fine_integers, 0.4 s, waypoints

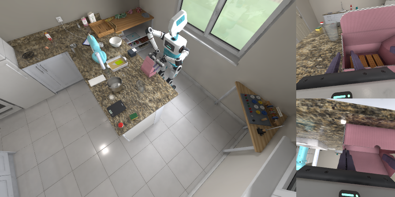R 529 -94 99, 90 -1 -43, 2 100 2, 2. L 527 95 96, 90 3 -44, 4 -100 2, 42. Base. Camera 1341 978 1378, -31 -37 -88, -78 62 1
52881,-9418,9936,316,20176,58,219,52748,9480,9646,-26655,-714,-16548,4219,0,0,0

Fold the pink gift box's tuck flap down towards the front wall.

52891,-9411,9828,309,20217,48,0,52723,9477,9623,-26646,-706,-16573,6150,-2,3,3
